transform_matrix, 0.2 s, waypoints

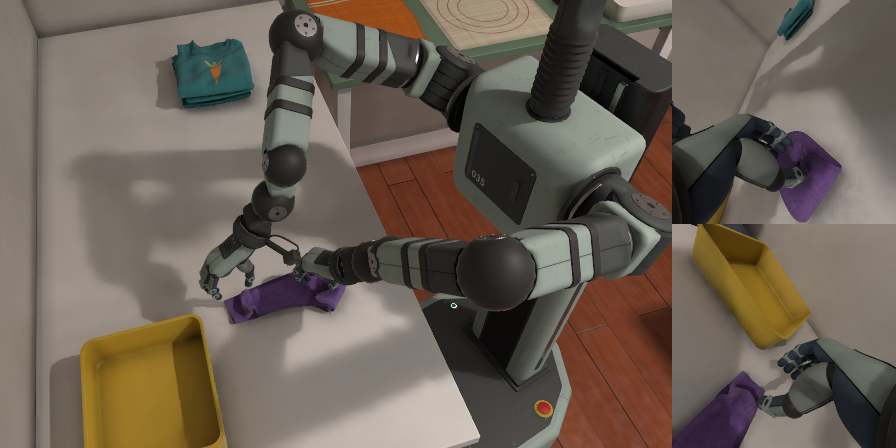R 568 -155 81, 0 0 -100, 99 -13 0, 44, tips 12 11 105, 17 67 105, 4 68 105, -11 68 103. L 410 -115 35, 5 -12 -99, -40 91 -13, 31, tips 12 -18 104, 18 -62 105, 3 -61 106, -11 -61 102. Base. Camera 739 476 1001, -34 -55 -76, -85 53 0
right matrix: 0.134 0.991 -0.002 0.568 0.991 -0.134 -0.001 -0.155 -0.001 -0.002 -1.000 0.081; gripper: 0.044; thumb: 0.012 0.011 0.105; index: 0.017 0.067 0.105; middle: 0.004 0.068 0.105; ring: -0.011 0.068 0.103
left matrix: -0.917 -0.396 0.051 0.410 -0.399 0.910 -0.116 -0.115 0.000 -0.126 -0.992 0.035; gripper: 0.031; thumb: 0.012 -0.018 0.104; index: 0.018 -0.062 0.105; middle: 0.003 -0.061 0.106; ring: -0.011 -0.061 0.102
base: 0.000 0.000 0.000

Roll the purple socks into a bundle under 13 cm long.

right thumb: 0.013 0.011 0.105; ring: -0.010 0.067 0.102
left matrix: -0.917 -0.395 0.056 0.411 -0.399 0.909 -0.122 -0.117 -0.002 -0.135 -0.991 0.042; thumb: 0.012 -0.017 0.104; middle: 0.003 -0.061 0.105
